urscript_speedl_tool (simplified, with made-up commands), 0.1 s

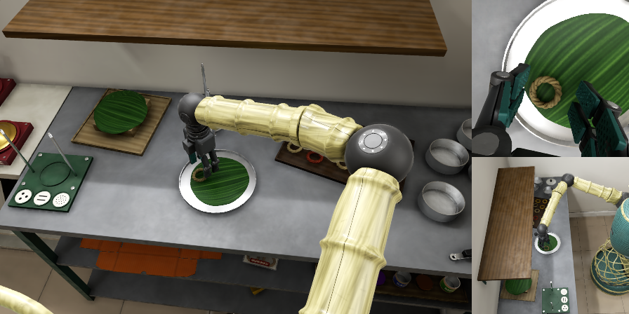R -134 902 696, 0 100 0, 66 0 -75, 60. Base. Camera 958, -3 78 62, 100 4 0

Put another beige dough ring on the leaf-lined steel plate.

speedl(in_tool([0.155, 0.045, -0.014, -0.01, 0.00, -0.14]), a=5)
rq_move(118)
set_base([0.000, 0.000, 0.00])
